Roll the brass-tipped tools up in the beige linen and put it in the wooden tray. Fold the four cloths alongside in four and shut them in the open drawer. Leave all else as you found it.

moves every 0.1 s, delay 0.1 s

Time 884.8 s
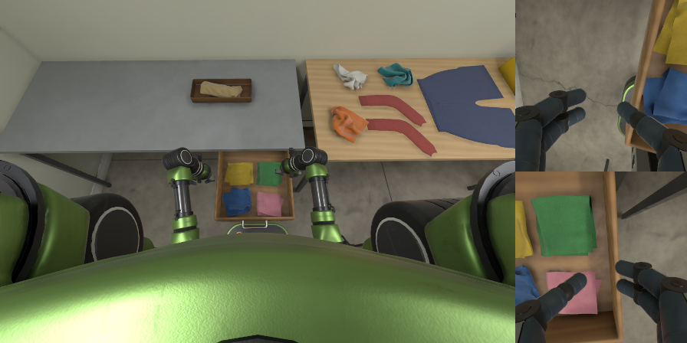C568 R537709331504599511600496501031t500475646i512524647m488524646e556649239 L434702320475597500597525502034t500526646i512475646m488475647e448649234 E500569

L486497502500500499500
L492498501
hold
L499499499
hold
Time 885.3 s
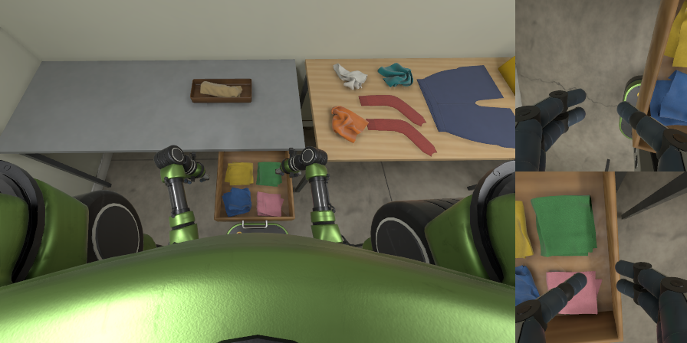C568 R537709331504599511600496501031t500475646i512524647m488524646e556649239 L430701321476597500597524502034t500526646i512475646m488475647e448649237 E500569

hold
R498500499t500497500i500502500m500502500
R494500499500501500500
R488501499499502500500t500498500
R482503498499503501500
R477504498498504501500
R473505497498505501500
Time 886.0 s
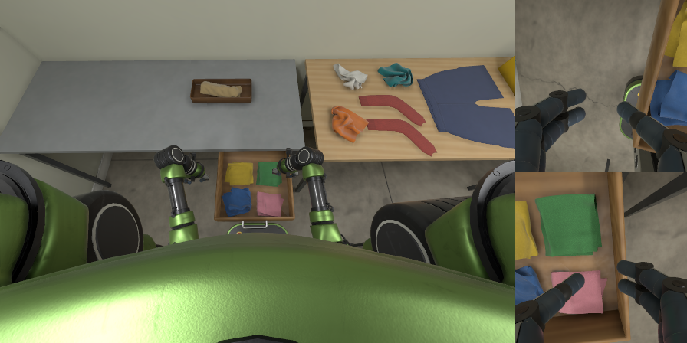C568 R532710331504599509600496499036t500473646i512526647m488526647e556649239 L430701321476597500597524502034t500526646i512475646m488475647e448649237 E500569

R471506497498505502500
R471507497498506502500
R471507497498506502500
R471508497498506502500
R471508497498505502500
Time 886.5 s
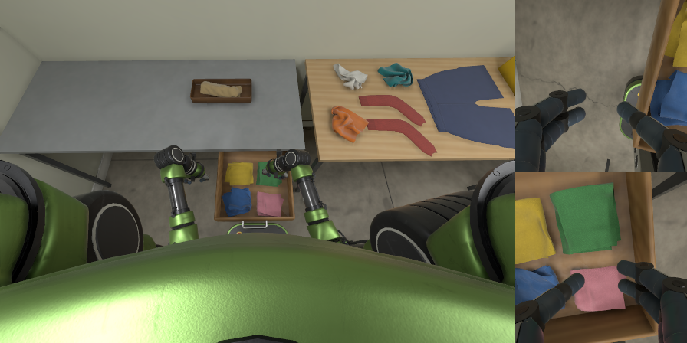C568 R521712330503600506600498491036t500473646i512526647m488526647e557650241 L430701321476597500597524502034t500526646i512475646m488475647e449649237 E500569

R471509496497505502500
R471509496497505502500
R471509496498505501500
R471510496498505501500
R472510497498506501500
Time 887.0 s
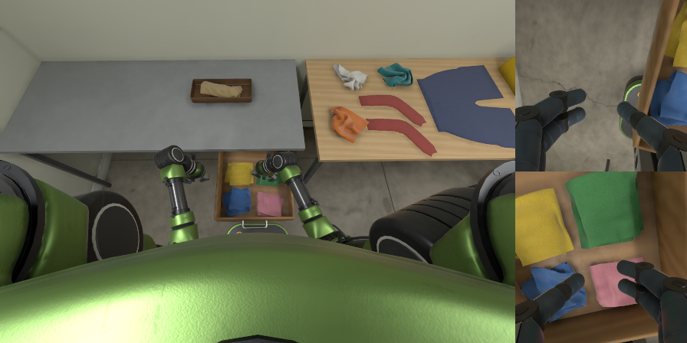C568 R507717329502600501599499483036t500473646i512526647m488526647e557650246 L430701321476597500597524502034t500526646i512475646m488475647e449649237 E500569

R472510497499506502500
R472511496499506501500
R472512496500505501500
R472512496500505501500
R473513496501506501500
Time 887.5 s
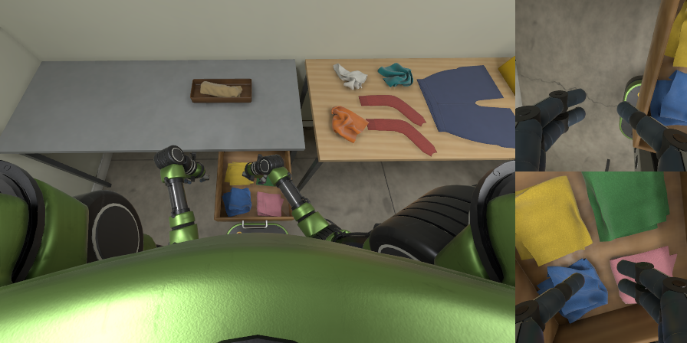C568 R496721328501600500597499476036t500473646i512526647m488526647e555650249 L430701320476597500597524502034t500526646i512475646m488475647e449649237 E500569

R474514496501506500500
R474515496500506500500
R474515495500505500500
R474516495500505501500
R475516496501505501500
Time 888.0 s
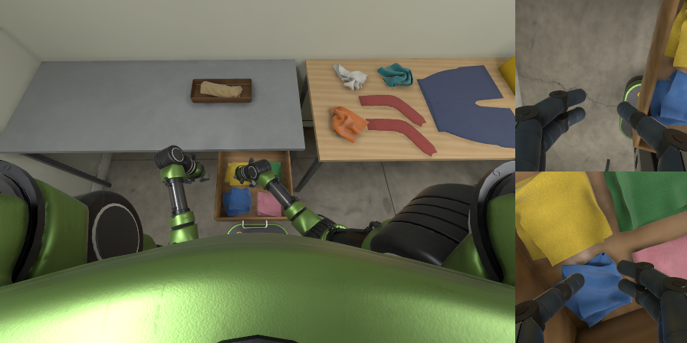C568 R485728326501600500595499468036t500473646i512526647m488526647e552650254 L430701320476597500597524502034t500526646i512475646m488475647e449649237 E500569

R475516495500506501500
R476516496500506500500
R478516496500505500500
R480514496501504500500
R485511496501503501500
